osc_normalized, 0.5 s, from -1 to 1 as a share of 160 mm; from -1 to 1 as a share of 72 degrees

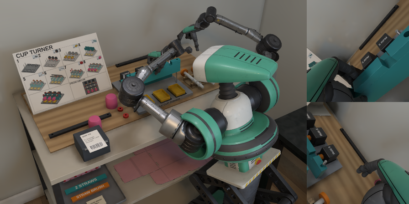R 566 -266 192, 1 0 -100, 98 22 1, 95, tips 14 -8 124, 24 102 125, 7 102 126, -10 40 66, -21 40 59. L 564 -20 149, 20 22 -96, -97 21 -15, 16, tips 15 -30 124, 23 -60 125, 6 -61 125, -10 -43 56, -22 -42 51. Base. Camera -501 979 1064, 58 -54 -61, -69 -73 -1

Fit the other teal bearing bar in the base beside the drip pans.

[0.000, 0.000, 0.000, 0.000, 0.000, 0.000, -0.98, 0.000, 0.000, 0.000, 0.000, 0.000, 0.000, 0.000, 0.000, 0.000, 0.000, 0.000, 0.000, 0.000, 0.000, 0.000, -0.001, -0.003, -0.367, 0.007, 0.003, 0.000, 0.98, 0.000, 0.000, 0.000, 0.000, 0.000, 0.000, 0.000, 0.000, 0.000, 0.000, 0.000, 0.000, 0.000, 0.000, 0.000, 0.000, 0.000, 0.000]
